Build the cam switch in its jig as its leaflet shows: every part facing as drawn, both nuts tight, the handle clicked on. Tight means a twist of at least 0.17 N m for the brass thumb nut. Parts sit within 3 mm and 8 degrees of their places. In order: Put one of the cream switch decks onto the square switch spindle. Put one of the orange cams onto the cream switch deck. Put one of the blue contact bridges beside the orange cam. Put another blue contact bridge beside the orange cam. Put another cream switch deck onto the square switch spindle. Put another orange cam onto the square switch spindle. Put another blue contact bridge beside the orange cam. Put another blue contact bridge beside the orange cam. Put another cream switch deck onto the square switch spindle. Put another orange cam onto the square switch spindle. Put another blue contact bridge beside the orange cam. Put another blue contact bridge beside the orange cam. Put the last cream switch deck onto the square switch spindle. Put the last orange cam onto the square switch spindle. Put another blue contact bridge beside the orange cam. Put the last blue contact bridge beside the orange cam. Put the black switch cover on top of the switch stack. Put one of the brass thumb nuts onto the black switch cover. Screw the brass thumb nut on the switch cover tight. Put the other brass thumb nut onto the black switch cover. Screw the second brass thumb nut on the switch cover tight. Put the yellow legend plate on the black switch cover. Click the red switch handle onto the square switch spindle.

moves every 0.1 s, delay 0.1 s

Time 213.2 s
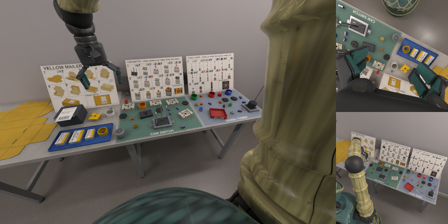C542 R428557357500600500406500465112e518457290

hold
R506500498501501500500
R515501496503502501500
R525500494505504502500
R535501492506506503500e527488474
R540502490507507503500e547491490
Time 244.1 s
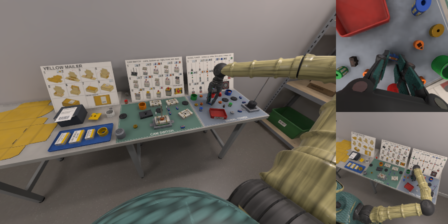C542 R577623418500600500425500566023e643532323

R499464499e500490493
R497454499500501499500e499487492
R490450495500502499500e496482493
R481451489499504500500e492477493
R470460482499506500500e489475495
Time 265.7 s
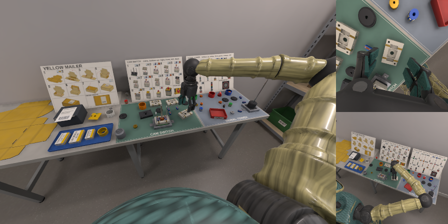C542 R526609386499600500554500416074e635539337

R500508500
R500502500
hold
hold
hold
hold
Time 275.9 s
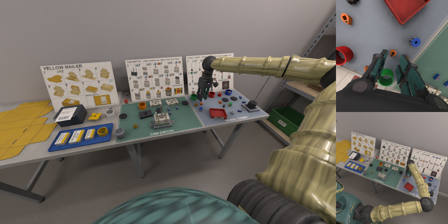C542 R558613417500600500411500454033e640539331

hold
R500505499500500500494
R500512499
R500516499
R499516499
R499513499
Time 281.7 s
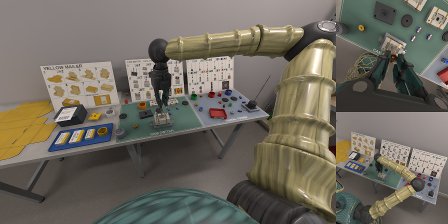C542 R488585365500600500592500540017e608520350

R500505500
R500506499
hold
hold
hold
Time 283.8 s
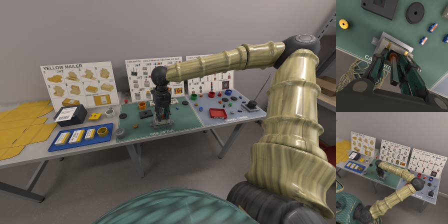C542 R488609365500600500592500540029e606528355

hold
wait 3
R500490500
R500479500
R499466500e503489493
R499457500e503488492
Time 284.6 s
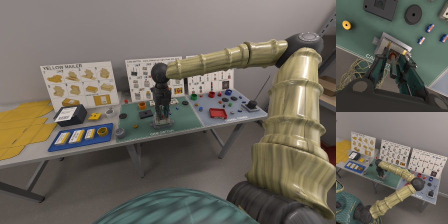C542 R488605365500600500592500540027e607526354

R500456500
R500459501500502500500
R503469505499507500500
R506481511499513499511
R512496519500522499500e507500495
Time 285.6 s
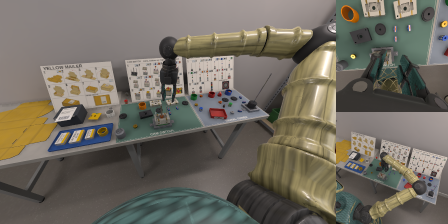C542 R499586379499600499597501476038e614521346

R522516533501542499500e508505497
R522517532500541499500e507504497
R521524529500537499500e506506499
R517530525501532499500e504508502
R511533517501522500500
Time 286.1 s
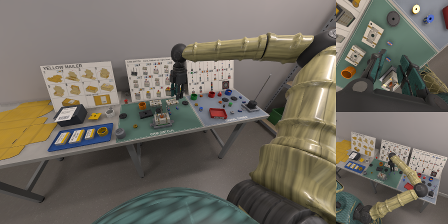C542 R511596397500600499552499415038e619524344

R506532509501512500500
R503525503
R500516500501501500500
R499508499
R499502499500500500500
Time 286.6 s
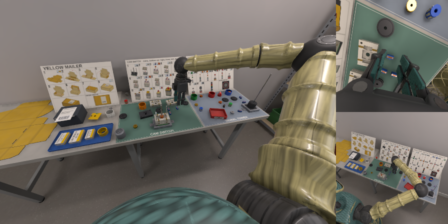C542 R515611403500600500531500405038e619528346

hold
hold
R500499500
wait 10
R492501498500501500493
R484503496e488498508
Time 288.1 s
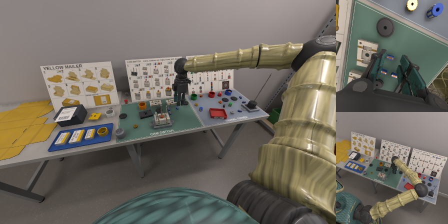C542 R515612403499600500531500405038e618528347

R481506496e486498509
R484510497e486499509
R491515498500501500500e491503507
R497518499e496506505
R500517499500500500500e499507504
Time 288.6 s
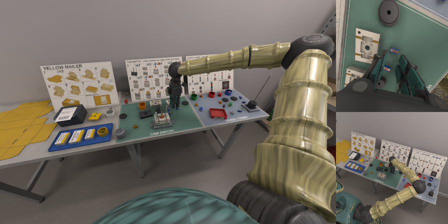C542 R507618401500600500529500404031e612527351

R500513499
R500507500
hold
hold
R500499499500500500483
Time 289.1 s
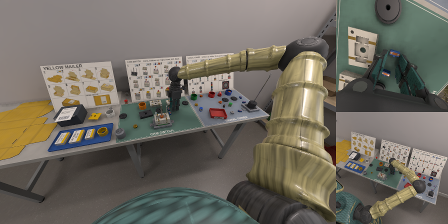C542 R507623401500600500530500404031e611530352

hold
hold
hold
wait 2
R499490500
R499479500
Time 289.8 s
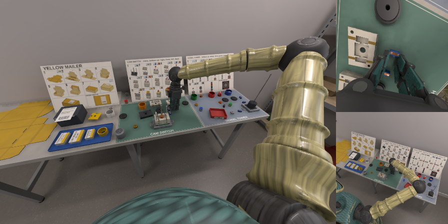C542 R507623401500600500530500404023e612530352

R499466498
R497456496e503486491
R492452488500501500500e501484491
R486454478500502500500e497480490
R481460468500502499500e493478491
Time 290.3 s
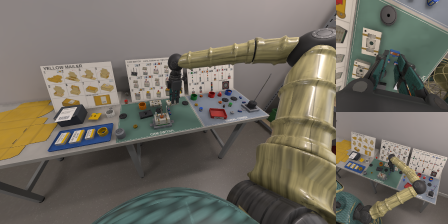C542 R506603398499600500529500404023e613523348

R477466461499503499500e490478493
R475471459499503500500e489478493
R476473461499503500500e488479493
R479477465499502500500e488481494
R482483470499502500500e490485496
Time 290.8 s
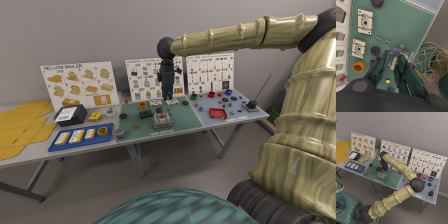C542 R494585378500600501524501403023e608510343

R486495477499502500500
R490508484
R495521491
R498527497
R500524499
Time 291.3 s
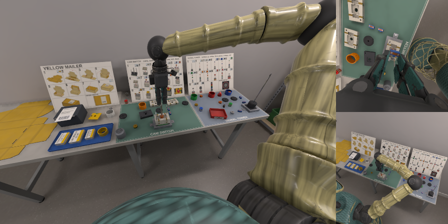C542 R487585367500600500522500402023e603506343

R500517500e500507505
R500508499e501505503
Re501502501
hold
hold
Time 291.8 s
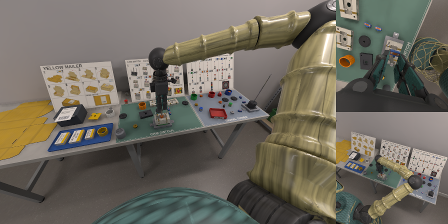C542 R487593367500600500522500402023e603508345

R499500500
hold
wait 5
R500506500500501500500
R501512500
R501516500
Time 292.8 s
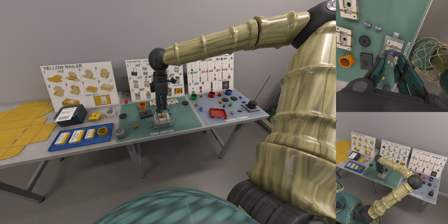C542 R487594367500600500521500402023e602509346

R500517500
R499517500
R499516500e499507506
R500514499
R501511499
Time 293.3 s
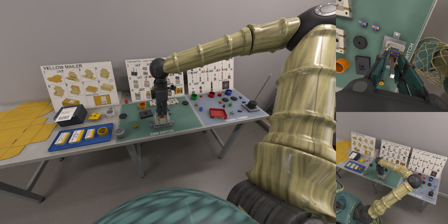C542 R487603367500600500521500402023e601511348

R500506499
hold
hold
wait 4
R499501500
R499503500
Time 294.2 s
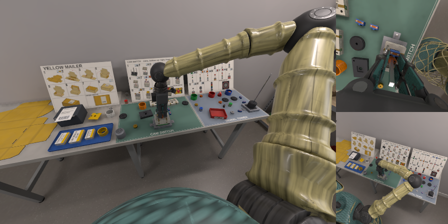C542 R488607367500600500521500402023e601512349

R499504500
R500505500
hold
hold
hold
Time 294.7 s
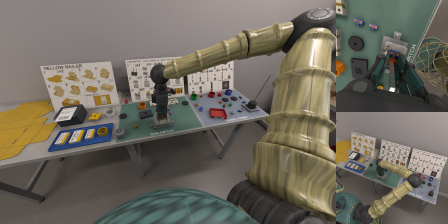C542 R487609367500600500521500402023e600513350

R499501499
R499502499
R500502500
R500502500
hold
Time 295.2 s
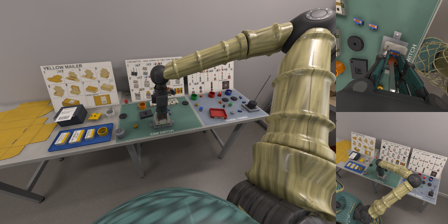C542 R487609367500600500521500402023e600513350

hold
R500500500500499501515
R500500500500499501508
R500500500500500500500
R499500499
hold
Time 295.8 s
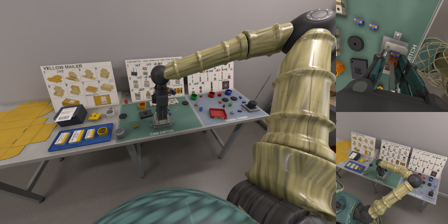C542 R487609367500600500521500402031e600513350

hold
hold
R500491500
R500479500e505496495
R499464500e507492491
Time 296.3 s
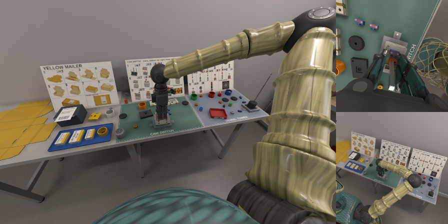C542 R487607367500600500521500402031e600512349

R499456500e506487487
R499454500e505486487
R500459501500502500500e504488489
R501469502500507500500e502489490
R502480503500513499507e500490491
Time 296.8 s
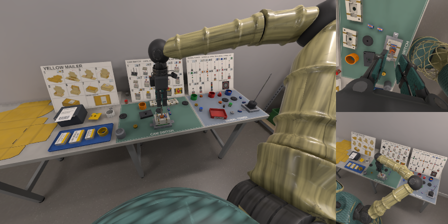C542 R487584367499600500519500402031e604507343

R503490505500522499500e499490492
R504499508500531500500e499490492
R506503510500538500500e499489492
R507504510499542499500e498488491
R507504510499543500500e496486490
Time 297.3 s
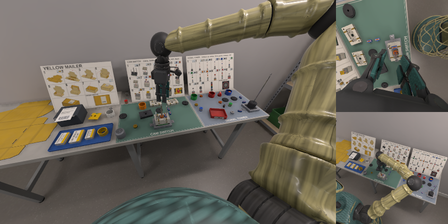C542 R490581371500600500464500407038e604501339

R507505510500543500500e496486489
R507504510501543499500e494485489
R506504510500543499500e493485490
R506504510500543500500e492484489
R507505510500543500500e490483489
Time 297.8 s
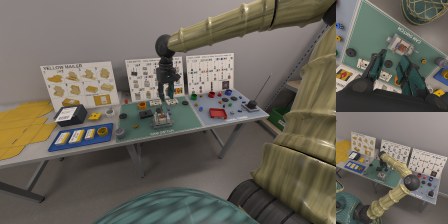C542 R494584377500600500407499464038e601493333

R507504510500543499500e489483488
R506504510500543499500e486482488
R507504510500544499500e485482487
R507504510500543500500e484481487
R507504510500543500500e482481487
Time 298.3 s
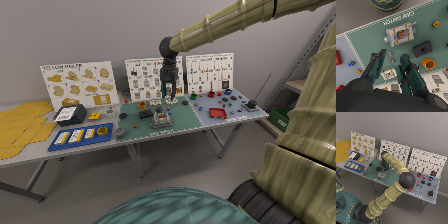C542 R498587383500600500411500545038e594484327

R506505510500543499500e479482489
R506508509500540499500e478484491
R506515508500536499500e477487494
R505526506501528500500e477493501
R503535505501521500500e478499508
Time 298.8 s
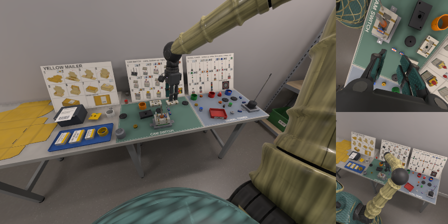C542 R502593388500600500466500594038e583475322

R502538502500512500500e481503514
R500535501500505500500e485506515
R500526500e490506512
R500517499e494505508
R500508499e497502504
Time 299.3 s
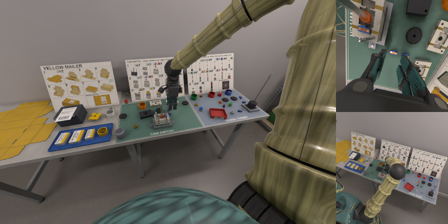C542 R502611389500600499481500598038e573477328

Re499500501
hold
hold
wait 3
R500507500500500500493
R500515501500499500500
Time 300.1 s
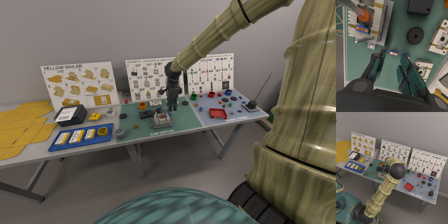C542 R502612389499600500481500598037e573478330

R500519501e494507510
R500518500e494507509
R500515500e494505508
R500512500e495504506
R500507500e497502503
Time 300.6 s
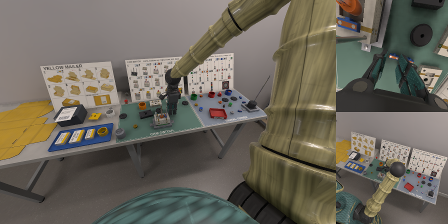C542 R502622389500600500480500598031e569481334

Re500501501
hold
R500499500500500500483
hold
hold
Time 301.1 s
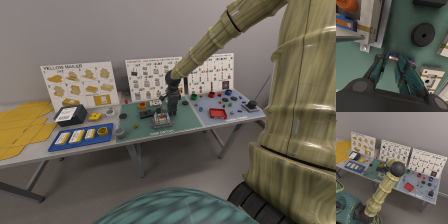C542 R503623389500600500480500598023e569481335

R499500499
hold
hold
hold
R500489500
R500477500e509493489
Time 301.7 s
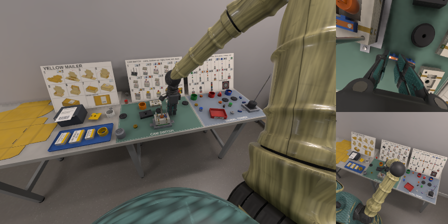C542 R502623389500600500480500598023e569481335

R500463500e515490483
R499454500500498499500e517488479
R497451498500492499500e520490479
R495454495500485500500e522495483
R493465494500475500500e523502492
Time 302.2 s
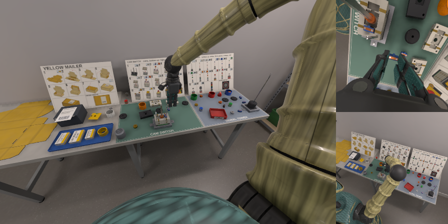C542 R502602389500600500475500597023e577476325

R491475492499467500500e522509501
R490485490499461500500e521514508
R489491488500457500500e520517512
R488493488500456500500e517518514
R488493488500456500500e515518514
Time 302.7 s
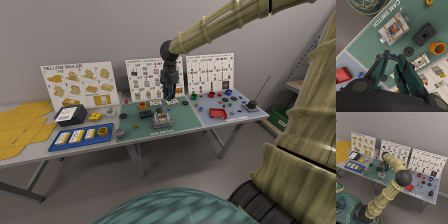C542 R497589384500600500421500562023e589480326

R488494488500456500500e513517513
R488493488500456500500e511517513
R488493488499456500500e509517513
R488493488499457501500e508516513
R489493488500457501500e506515512
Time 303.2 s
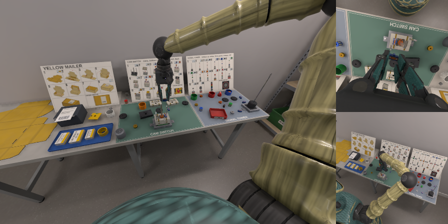C542 R491585377500600500402500482023e595489333

R489493488500456500500e504514512
R488493488500456500500e502514512
R488493488500456500500e501513512
R488493488500457500500e500513512
R489494489499458501500
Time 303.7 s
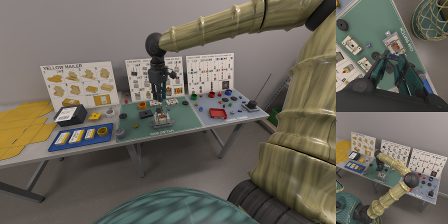C542 R485581371500600501448501414023e597497339

R490495490499462500500
R491496491500467500500
R493504493500475500500e498510510
R495513495500483501500
R498524498500491501500
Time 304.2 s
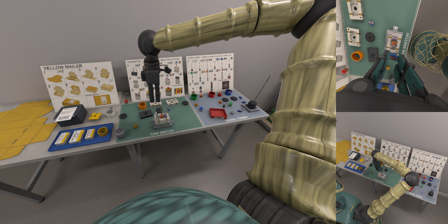C542 R480580366500600500513500401023e596502345

R499529498500496500500
R499525499
R500517500e499507506
R500508499
R500503499
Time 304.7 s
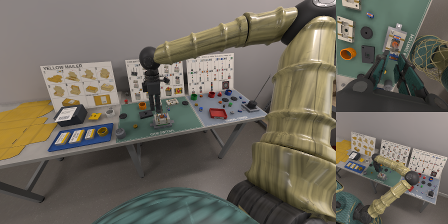C542 R479593365500600500522500402023e595507349

hold
hold
hold
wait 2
R500508501
R500517501500501500500
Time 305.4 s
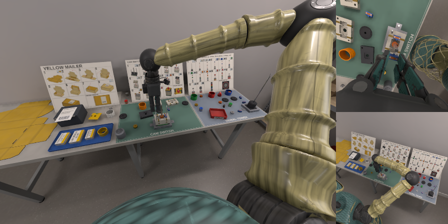C542 R479593365500600500522500402023e595507349

R499522500
R499521499e497508507
R500519499
R500516500
R500509500
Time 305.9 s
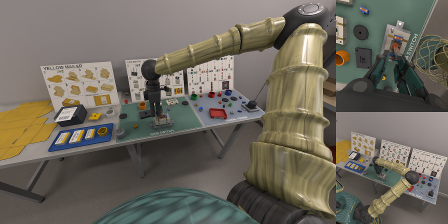C542 R479604365500600500521500402023e593511352

hold
hold
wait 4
R499501499
R499503499
R499504500
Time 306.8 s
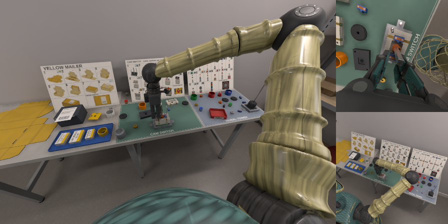C542 R479607365500600500521500402023e592511353

R499505500
hold
hold
hold
hold
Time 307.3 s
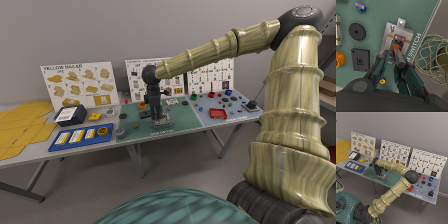C542 R478608365500600500521500402023e591512353

R500501500
R500502500
R500502500
R500502500
hold
hold
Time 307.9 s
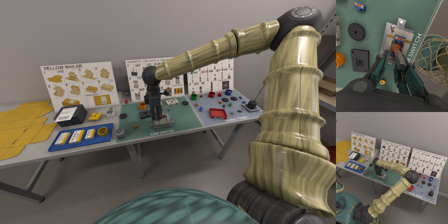C542 R478609365500600500521500402023e591512354

hold
hold
R500500499500500500514
R500500499500500500508
hold
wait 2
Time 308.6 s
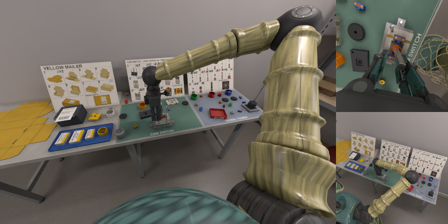C542 R479609365500600500521500402031e591512353

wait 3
R500489500
R499477500e505495494
R499463500e507492491
R500454501e507487487
R500453501e506486487
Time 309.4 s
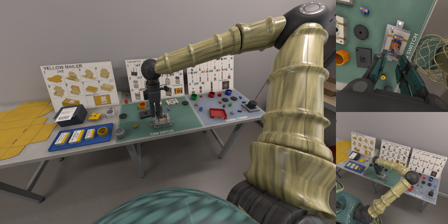C542 R479600365500600500521500402031e594509351

R501460504500499500540e505490490
R507477515499499499540e507498495
R512492527500498500540e509507500
R518506538500497500500e512515505
R523513547500497500500e513519507
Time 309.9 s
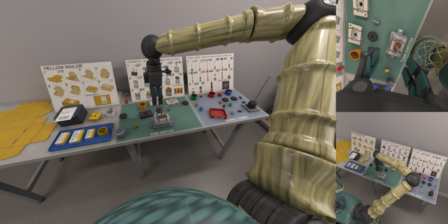C542 R482583372500600500523500403075e598507347

R525517551500497500500e512521507
R526518552501496499500e510520507
R526517553501496499500e508519507
R525518551501497500500e506519508
R523524547501497500500
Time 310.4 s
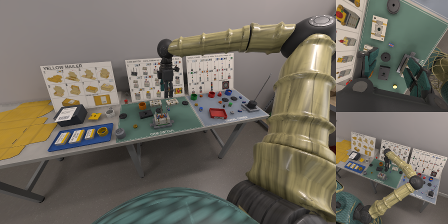C542 R496591399500600499529499404074e604518350

R520530542501497500500
R514535530
R508535516501499499500e500516508
R503527507
R500518502
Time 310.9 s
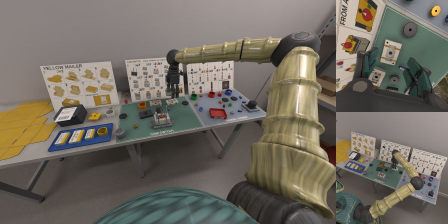C542 R505607418500600499533499406074e605527355

R500509500
R500503499
hold
hold
hold
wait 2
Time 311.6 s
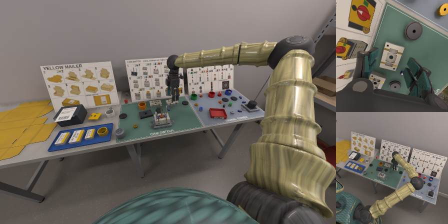C542 R505612419500600500533500406074e604529356

R497506500500500500492
R496513499
R497518499
R498518500
R499515500501499501500
